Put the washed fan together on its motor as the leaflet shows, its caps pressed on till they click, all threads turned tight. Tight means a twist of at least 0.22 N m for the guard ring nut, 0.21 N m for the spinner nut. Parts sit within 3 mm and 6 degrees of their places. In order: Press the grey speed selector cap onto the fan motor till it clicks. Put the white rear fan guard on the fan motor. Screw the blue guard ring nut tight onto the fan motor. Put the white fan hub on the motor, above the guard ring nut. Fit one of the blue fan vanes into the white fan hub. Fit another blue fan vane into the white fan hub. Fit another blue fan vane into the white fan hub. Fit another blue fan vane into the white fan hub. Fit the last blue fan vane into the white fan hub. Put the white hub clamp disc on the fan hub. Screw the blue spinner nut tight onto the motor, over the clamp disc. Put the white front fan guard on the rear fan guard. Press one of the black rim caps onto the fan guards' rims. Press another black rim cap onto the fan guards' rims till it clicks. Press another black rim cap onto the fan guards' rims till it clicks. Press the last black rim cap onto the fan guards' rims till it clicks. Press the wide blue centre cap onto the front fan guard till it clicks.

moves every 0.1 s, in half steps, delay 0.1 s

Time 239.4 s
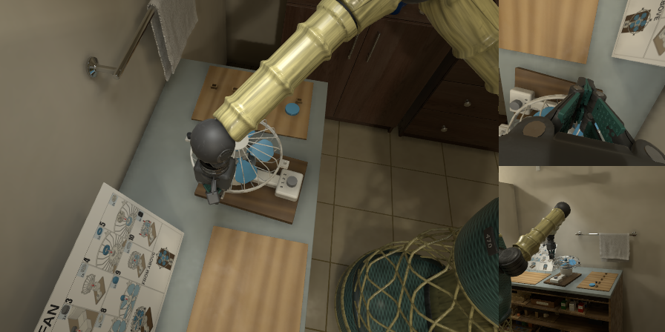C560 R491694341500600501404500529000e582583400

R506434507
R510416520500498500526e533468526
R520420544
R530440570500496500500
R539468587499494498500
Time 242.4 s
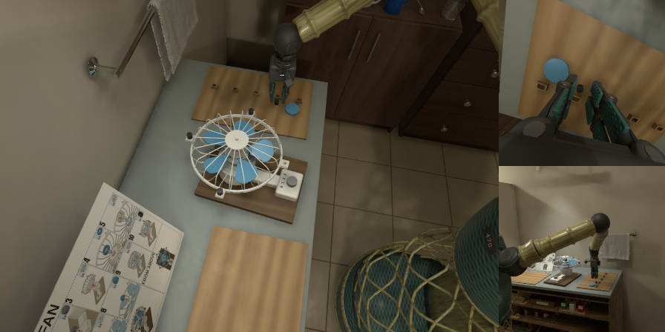C560 R537722449500600500400500509026e640604470

hold
hold
hold
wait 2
R501518498
R501538496e491522505
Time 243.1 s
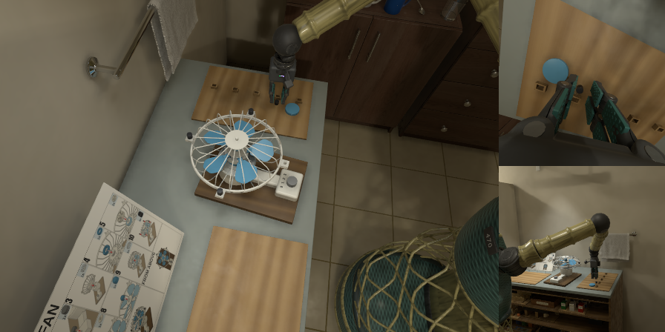C560 R537722449500600500400500509026e639604470

R501544496e489522503
R500538500
R500522500
hold
R501498498
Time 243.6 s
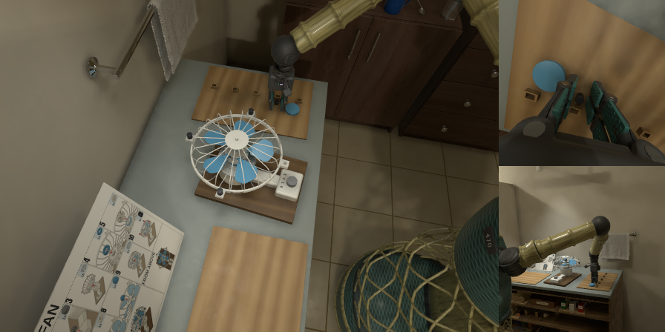C560 R537731449500600500400500509026e637608470

R501498498498500501474
hold
hold
hold
hold
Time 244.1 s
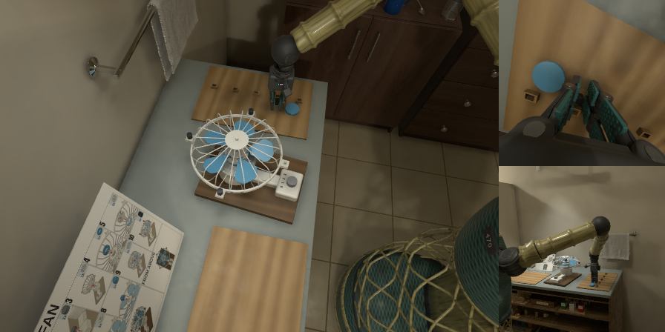C560 R537731449500600499400500509015e637608471

hold
R501480498
R501458496502498499500
R502436485502494499500
R502422472500488500500e525472499
R502418451500478500500e522472497
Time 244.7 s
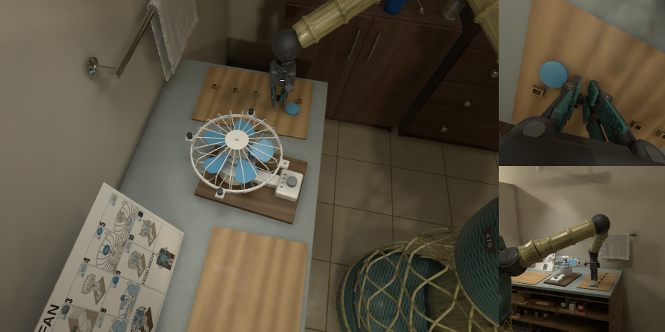C560 R538721447500600500400500506015e641603470

R505424432500468500500
R504434417500462500500
R505442411499460498500
R506446410499458498500e489474483
R506446408500456500500e489478484
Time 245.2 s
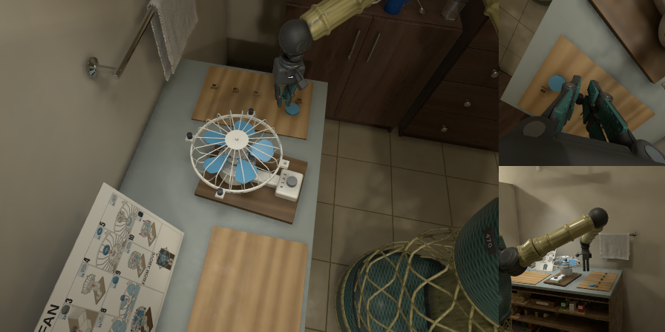C560 R539702427500600500404500474015e641594466

R506446410500456500500e486476481
R506444408499458498500e483472478
R505444407499458498500
R506446408498458501500
R506446410498458501500
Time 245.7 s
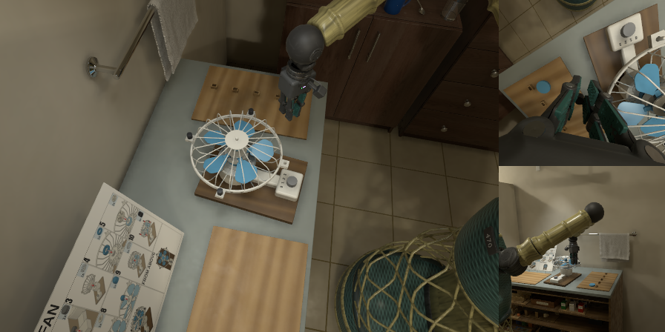C560 R541687402500600501422500437015e637586460

R508446410499458498500e477474473
R506448408500456500500e472476471
R505456407500456500500e469478467
R505482407499458498500
R505514413498460499500
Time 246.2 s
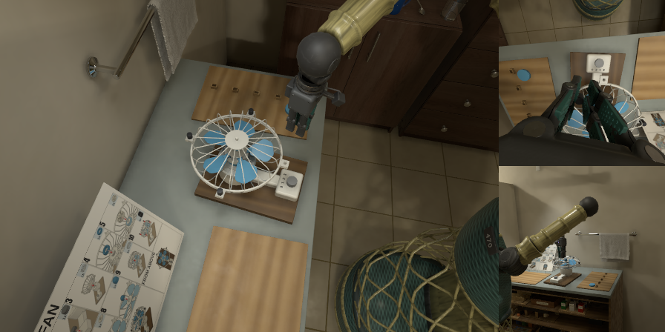C560 R543674377500600501454501411015e628579450

R502550439498472501500
R502570470498484501500
R502568491e471526500
R499548498e480522504
R500524500e490512503
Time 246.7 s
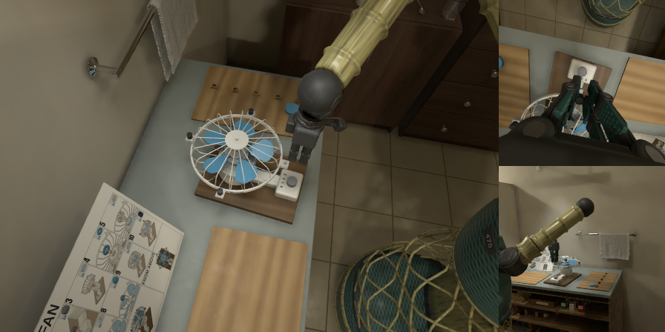C560 R543688366500600500471500404015e619583447

R502508499
hold
hold
hold
hold
hold
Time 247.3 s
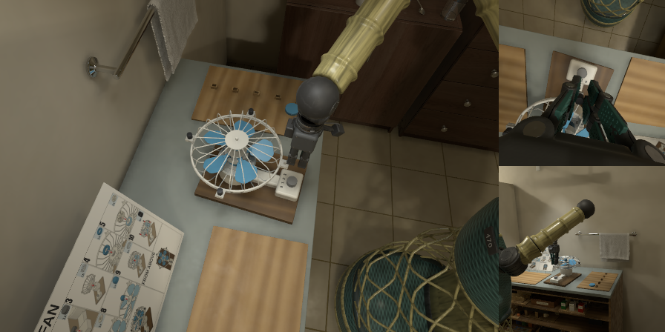C560 R543690366500600500471500404015e618583447

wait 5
R496500499
R492502500
R490504503
R490504503
R490504503
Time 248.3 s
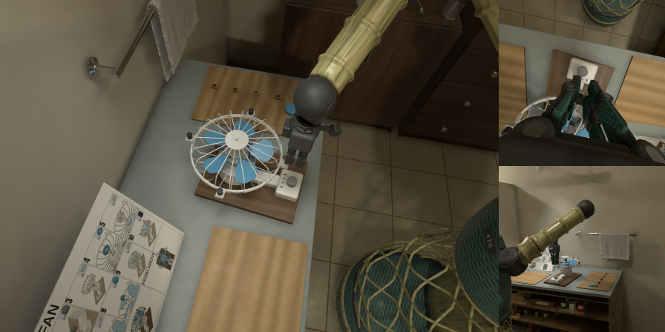C560 R541691367500600500471500404015e617584447

R492506502
R494508502
R494510502
R496510499
R499510498
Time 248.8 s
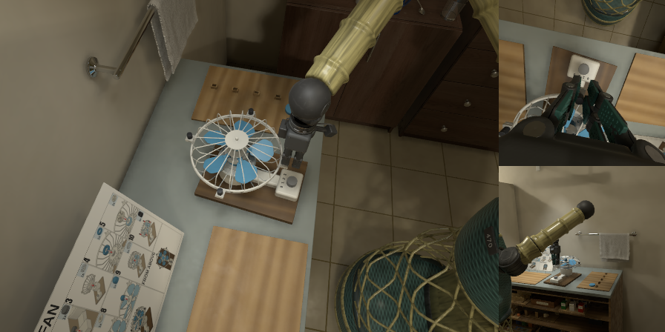C560 R540693367500600500471500404015e616585446

R500512500
R500512500
R500510500
R499506498
hold
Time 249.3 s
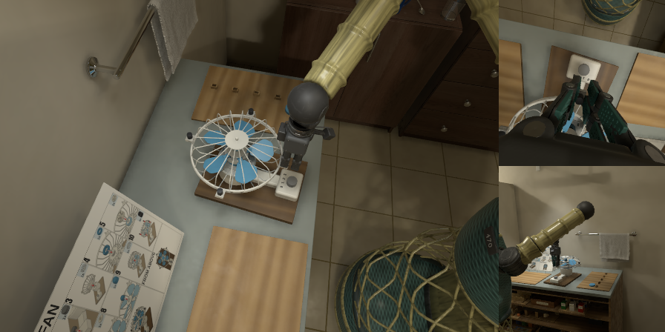C560 R540696367500600500471500404015e615586446

hold
R500500500
hold
R500500500500500500510
R500500500502500499508
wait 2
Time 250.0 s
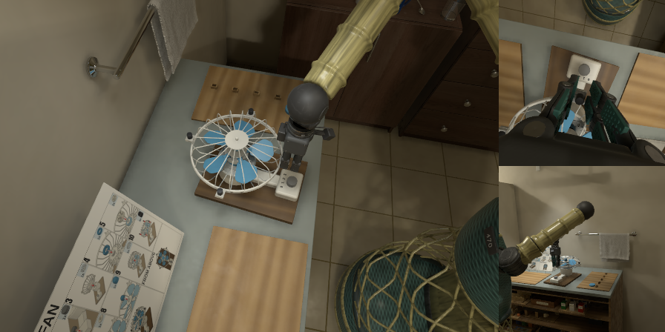C560 R540696367500600500471501404023e614585446

R501496498
R501492498
R499490498
R500488500
R500488500
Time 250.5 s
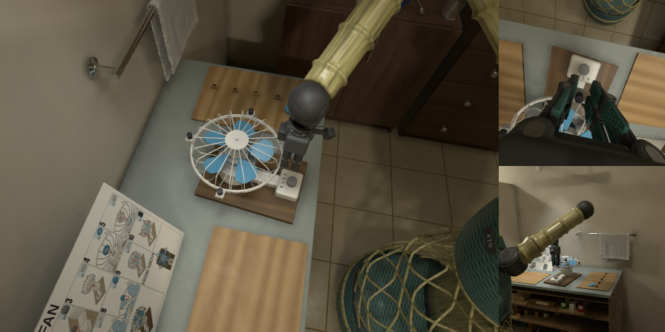C560 R540694367500600501471501404023e615584446

R500490500
R499494498
hold
hold
R500500500500500500477
